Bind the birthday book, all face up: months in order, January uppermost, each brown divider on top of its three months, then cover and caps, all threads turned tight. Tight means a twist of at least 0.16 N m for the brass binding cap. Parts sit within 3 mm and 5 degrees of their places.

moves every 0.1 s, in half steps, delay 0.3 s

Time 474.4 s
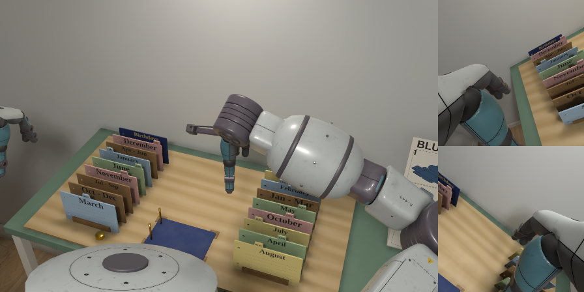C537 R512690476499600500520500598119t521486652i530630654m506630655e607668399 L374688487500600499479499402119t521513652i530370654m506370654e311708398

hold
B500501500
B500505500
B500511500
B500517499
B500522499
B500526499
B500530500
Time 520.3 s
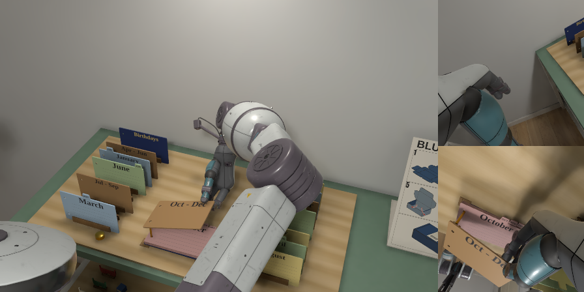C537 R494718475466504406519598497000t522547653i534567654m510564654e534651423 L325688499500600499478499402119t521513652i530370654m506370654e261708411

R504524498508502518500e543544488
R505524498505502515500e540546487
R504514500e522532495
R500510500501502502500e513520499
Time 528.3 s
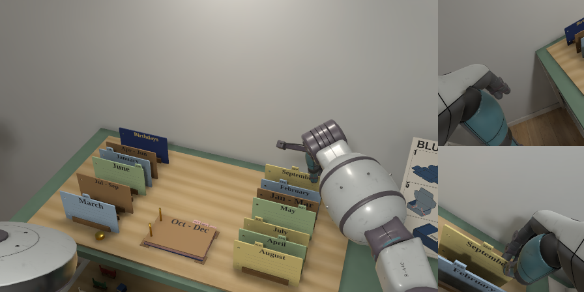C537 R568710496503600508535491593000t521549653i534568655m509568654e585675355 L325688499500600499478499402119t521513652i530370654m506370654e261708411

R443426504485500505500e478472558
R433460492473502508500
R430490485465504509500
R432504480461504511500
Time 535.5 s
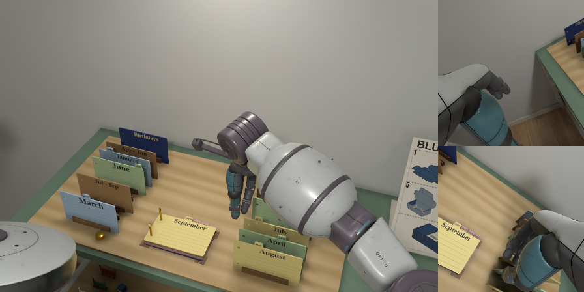C537 R516704453491596475535527590013t521541653i533575654m509575654e583667359 L325688499500600499478500402119t521513652i530370654m506370654e261708411

R576508429526500490500
R572522440523498492500
R556532460517498495500
R537536479509500496500
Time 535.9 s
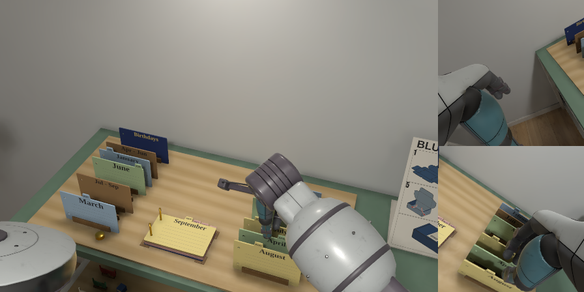C537 R534703437499600497535503594013t521541653i533575654m509575654e588681327 L325688499500600499478500402119t521513652i530370654m506370654e261708410

R517526495504500498500
hold
hold
R500500500
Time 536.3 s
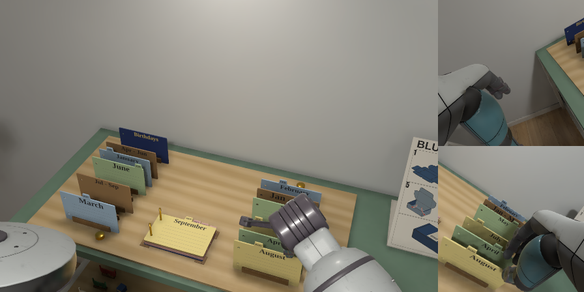C537 R544709430503600508534491594013t521541653i533575654m509575654e585692303 L325688498500600500478500402119t521513652i530370654m506370654e261708410

R502504499
R502520499
R500538500
R500540500
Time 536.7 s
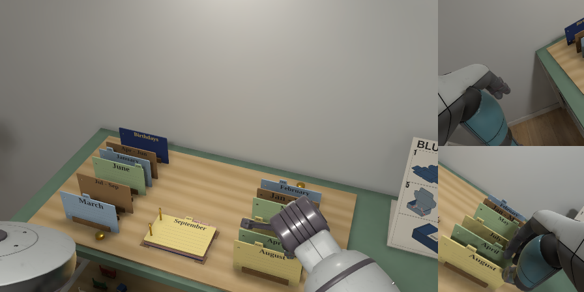C537 R545710430503600508534491594013t521541653i533575654m509575654e585693302 L325688499500600499478499402119t521513652i530370654m506370654e261708411

R500532500
R500516500
hold
hold
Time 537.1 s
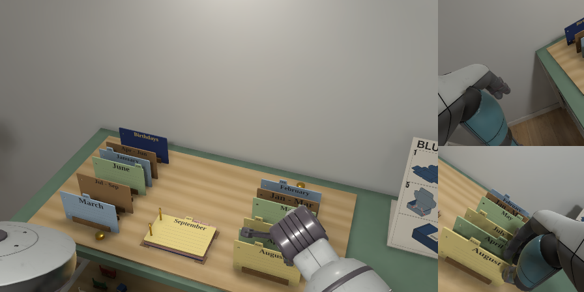C537 R545717430503600508534491594013t521541653i533575654m509575654e584693300 L325688499500600499478499402119t521513652i530370654m506370654e261708411

R500500500t500504500i500497500m500497500
Rt500506500i500496500m500495500
Ri500496500
Rt500505500i500496500m500495500
Rt500505500i500496500m500495500
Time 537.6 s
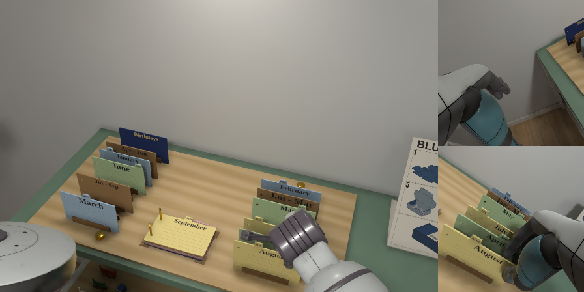C537 R545718430503600508534491594013t521541653i533575654m509574654e584694299 L325688499500600499478499402119t521513652i530370654m506370654e261708411

Ri500496500m500495500
R500502500t500499500i500495500m500500499
Rt500504499i500499500m500498499
Rt501510497i499498499m499496498
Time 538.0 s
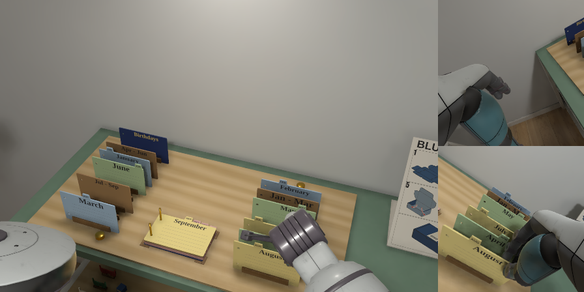C537 R545718430503600508534491594001t521548654i533569655m509569655e584694299 L325688499500600499478499402119t521513652i530370654m506370654e261708411

Rt502516495i499496498m499493498
R500486500t502515494i499494497m499493496
R500456500t502515495m499492497
R491426504i498493497
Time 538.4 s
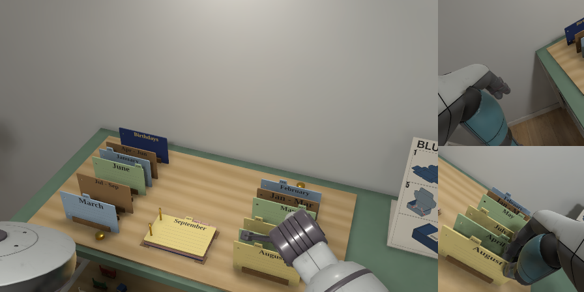C537 R545718430503600508534491594000t521548654i534568655m509568655e584694299 L325688499500600499478499402119t521513652i530370654m506370654e261708411

R475408509
R463400514
R455396518497502499500
R452412526490502502500
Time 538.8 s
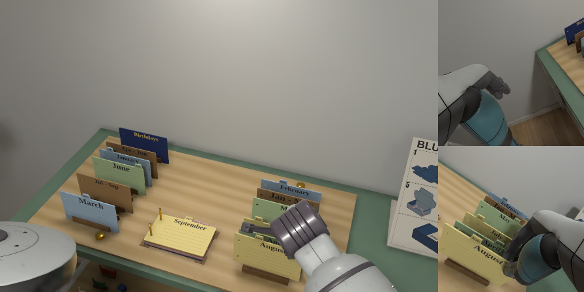C537 R544710430503600509534491594000t521549653i534568654m509567655e585692302 L325688499500600499478499402119t521513652i530370654m506370654e261708411

R450442540476502506500
R452474550466502508500
R456498554463502510500
R460512553461504511500
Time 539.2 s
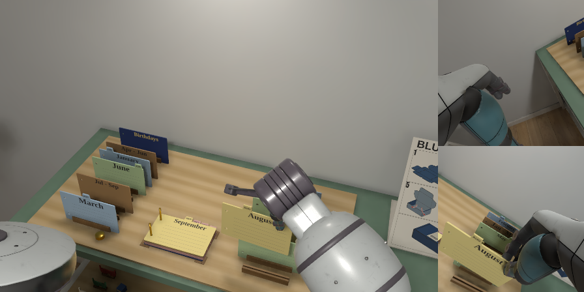C537 R535689433502600506535493593000t521549653i533568654m509567655e588684320 L325688499500600499478499402119t521513652i530370654m506370654e261708411

R461516550460504509500e479462610
R461516550462504508500e473458602
R462514552463502510500
R462516552463502510500
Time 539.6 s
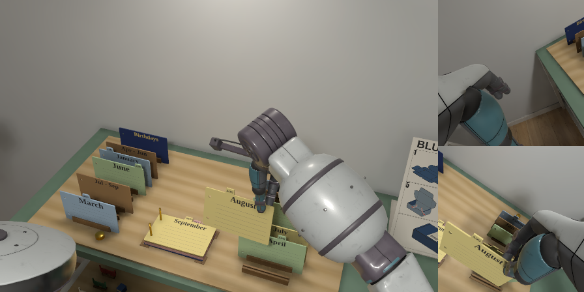C537 R526687443495598480536520591000t521549653i533568654m509567655e586674347 L325688499500600499478499402119t521513652i530370654m506370654e261708411

R461518550463504510500
R461518550463504510500e458482593
R461518550463504510500e453472586
R462518548463502510500e451464577
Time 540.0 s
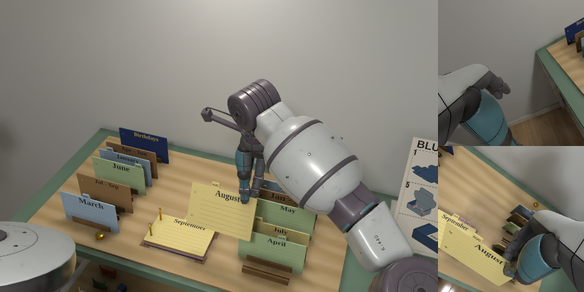C537 R517690452487588454536548580000t521549653i533568654m509567655e580667369 L325688499500600499479499402119t521513652i530370654m506370654e261708411

R462518548463502510500e446460575
R463520545463504510500t501515495i499493498e445470573
R466528541463504510500e445484573
R472536535464504512500e446484566
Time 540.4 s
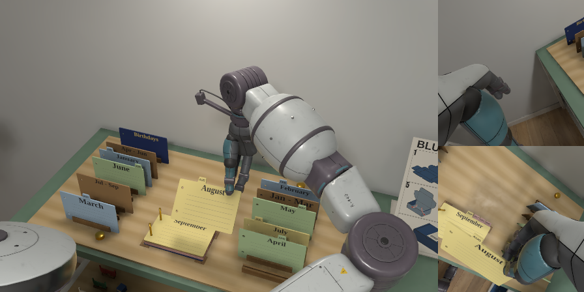C537 R509693462480570432533571563000t521549653i533568654m509567655e570662387 L325688499500600499479499402119t521513652i530370654m506370654e261708411

R475544527464504512500e445480559
R477550521463504510500e441474555
R478556519463504510500e433470556
R479554518465504509500e425468557
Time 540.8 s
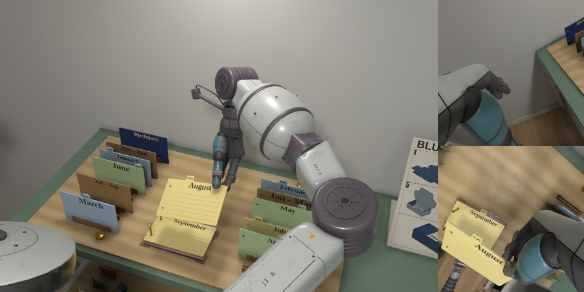C537 R501698470473546416528588539000t521549653i533568655m509567655e558657402 L325688499500600499479499402119t521513652i530370654m506370654e261708410

R481552515465502509500e416470557
R485548511473502508500e425482553
R492548508485502505500e455504537
R499538503e488518518
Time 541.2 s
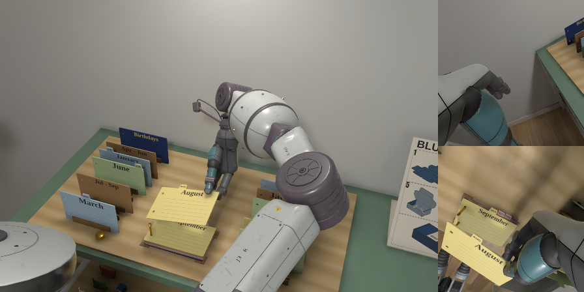C537 R496708474468519407522597512000t521549653i533568655m509567655e544651415 L325688499500600499479499402119t521513652i530370654m506370654e261708411

R502520499498500501500e502516505
R501508497e506510499
hold
hold
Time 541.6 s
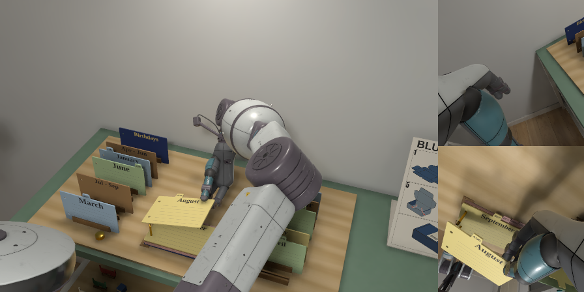C537 R494717476467504406518598498000t521549653i533568655m509567655e534651423 L325688499500600499478499402119t521513652i530370654m506370654e261708411

hold
hold
R501508497502500504500
R501516497502500505500t500514495e518522496
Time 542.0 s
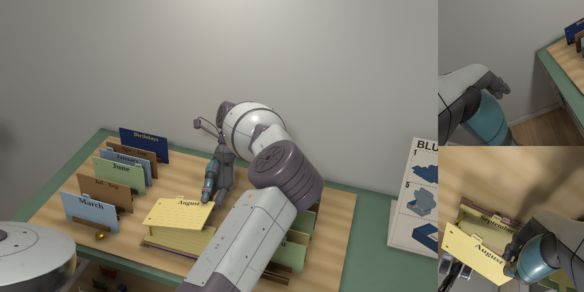C537 R494718475467504406518598498000t521549653i533568655m509567655e535652423 L325688499500600499478499402119t521513652i530370654m506370654e261708411

R501520497502500505500e521528497
R502516499e518526496
R500512500e513522499
R500512500e511522500
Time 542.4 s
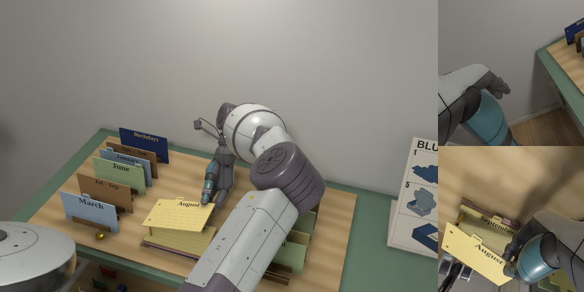C537 R494720475467504406516599499000t521549653i533568655m509567655e536654422 L325688499500600499478499402119t521513652i530370654m506370654e261708411

R500514500e509520500
R500514500e507518501
R500510500e506514499
hold
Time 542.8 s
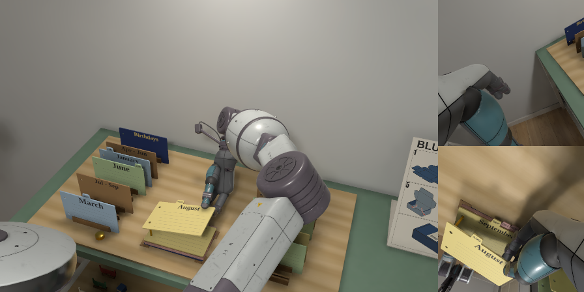C537 R494723475467504406515599499000t521549653i533568655m509567655e539659422 L325688499500600499478499402119t521513652i530370654m506370654e261708411

hold
hold
R500514500
R500528500
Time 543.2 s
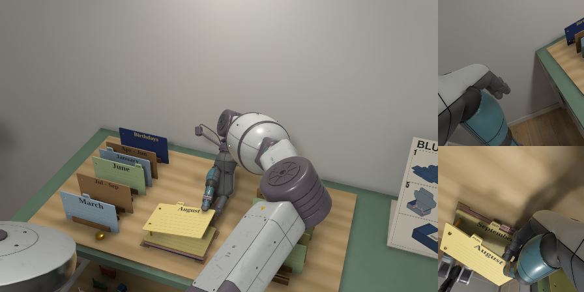C537 R494725475466504406514599499000t521549653i533568655m509567655e541662422 L325688499500600499478499402119t521513652i530370654m506370654e261708410

R500536500
R500532500t500511497i499494498m500495498
R500516500t500504499i500498499m500498499
R500498500t500499500i500501500m500501500
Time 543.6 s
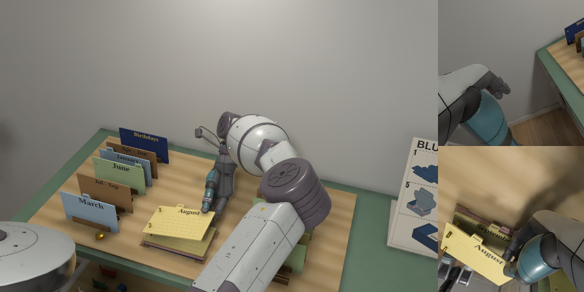C537 R494728475466504406514599500000t521549653i533568655m509567655e541663422 L325688499500600499478499402119t521513652i530370654m506370654e261708410

R500490500
R499492498502500499500i500501500m500501500e498486496
R499494498512500497500t500500499i500501500m500501500
R498496496525500493500t500497500i500503500m500503500
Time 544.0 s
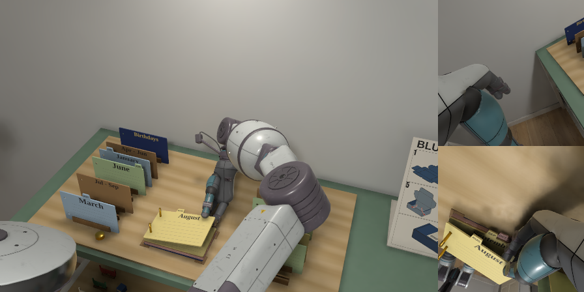C537 R494731475466504406514599499000t521548654i534569655m509567655e541665423 L325688499500600499478499402119t521513652i530370654m506370654e261708410

R499496492534500494500t500493500i500507500m500508500
R500496489538500492500i500506500m500507499e548478450
R500498491538498492500t500496500i500503500m500504500e552486444
R499502494539498494500t500499500e544482447
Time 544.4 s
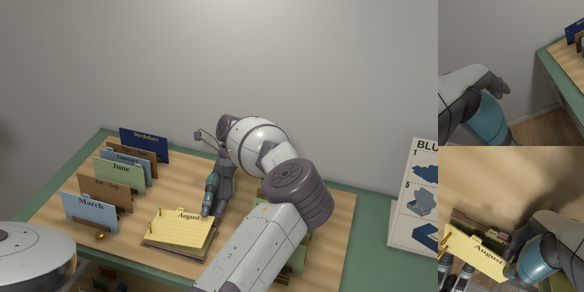C537 R494731475467513407517598508003t521546653i534571655m509569655e543661420 L325688499500600499478499402119t521513652i530370654m506370654e261708411

R498502496539498494500i500499500m500499500
R500500500539498494500e542500453
R508496514539498494500
R517488523537498495500e531502462
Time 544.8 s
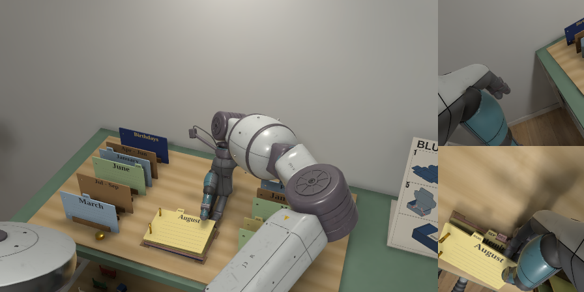C537 R494732473469540414521591535015t521541654i534576655m509576655e552657410 L325688499500600499478499402119t521513652i530370654m506370654e261708411

R523454512535498491500e537500451
R525422493536498488500e548504435
R529402481538498487500e549504428
R533404476536500488500e545510430
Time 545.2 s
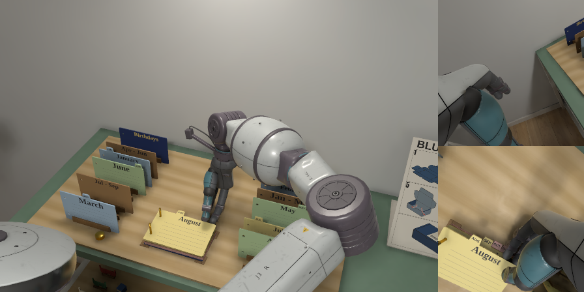C537 R496731476473564428525577559014t521541654i534575655m509575655e559656401 L325688499500600499478500402119t521513652i530370654m506370654e261708411

R544420472536500486500e546522427
R559438465534500487500e549532419
R576460453534500487500e554538399
R587476444532498488500e555554388
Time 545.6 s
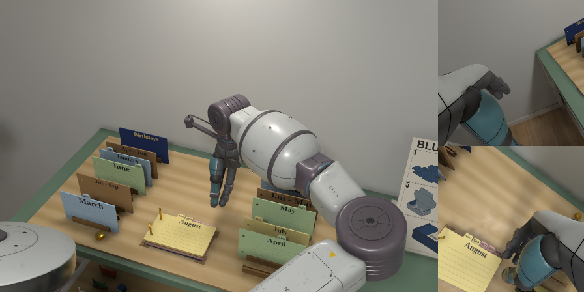C537 R502714475481583448530556577014t521541654i534575655m509575655e569657386 L325688498500600499478500402119t521514652i530370654m506370654e261708410

R593486439532498488500
R597492442532500488500
R595494443530500489500
R592496442530498489500
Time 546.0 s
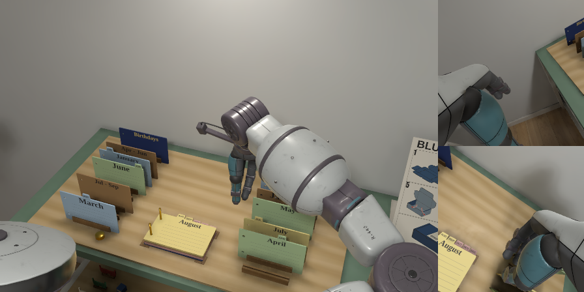C537 R517704467489595471534531589014t521541654i534575655m509575655e580666365 L325688499500600499478499402119t521513652i530370654m506370654e261708411

R587506448528500490500
R579522456525500491500
R559534470515500495500
R538538481509500496500
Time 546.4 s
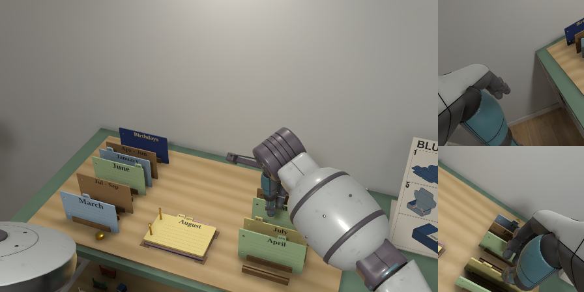C537 R538703455498600494535506594014t521541654i534575655m509575655e587678337 L325688499500600499478500402119t521513652i530370654m506370654e261708410

R516524493
R504510500
hold
hold
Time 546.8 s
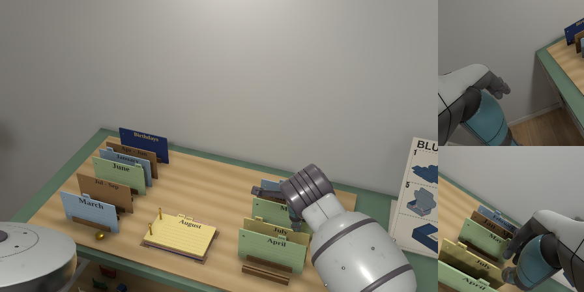C537 R551708449503600508535492593014t521541654i534575655m509575655e588687318 L325688498500600500478500402119t521513652i530370654m506370654e261708410

R500520500
R500538500
R500542500
R500532500
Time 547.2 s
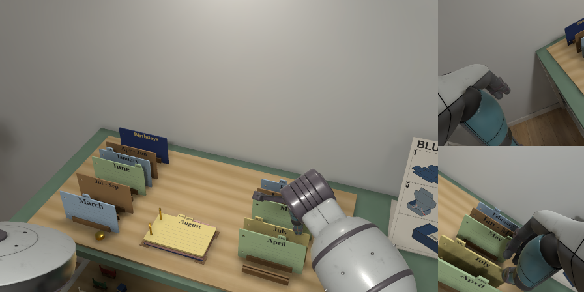C537 R552710449503600508535491593014t521541654i534575655m509575655e588687317 L325688499500600499478499402119t521513652i530370654m506370654e261708411

R500518500
hold
hold
Rt500503500i500498500m500498500
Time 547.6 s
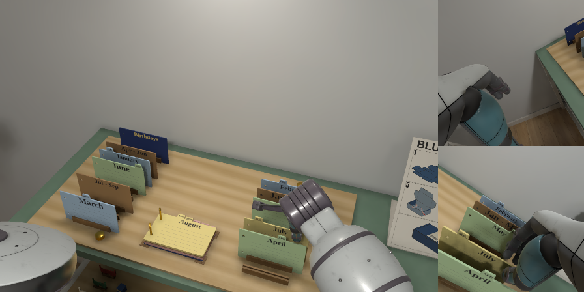C537 R552717449503600508535492593014t521541654i534575655m509575655e587689316 L325688499500600499478499402119t521513652i530370654m506370654e261708411

Rt500506500i500494500m500495500
Rt500506500m500495500
R500502500t500506500i500494500m500495500
Rt500506500i500494500m500495500
Rm500495500
